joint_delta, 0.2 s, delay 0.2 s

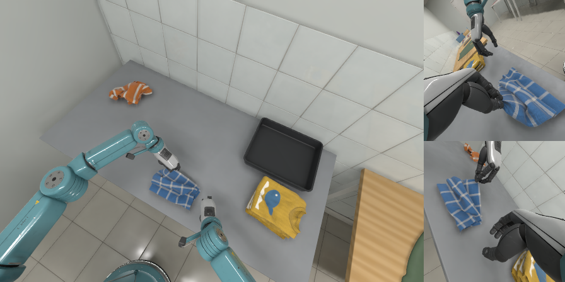R joints 113 49 -94 114 70 -63 47, 562 -154 902, 0 0 -100, 91 42 0, 34, tips 15 22 124, 21 71 125, 4 72 125. L joints 104 11 -77 40 113 -81 -65, 652 59 903, 0 1 -100, 5 100 1, 0, tips 15 -36 125, 22 -48 125, 4 -48 124. Torso joints 171. Base. Camera 449 -173 1692, 45 15 -88, 45 -89 7

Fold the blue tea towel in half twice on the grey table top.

R499500500500500500500499t500499500i500500500m500501500 L565498488484531470543500t503468485i496520490m501507495
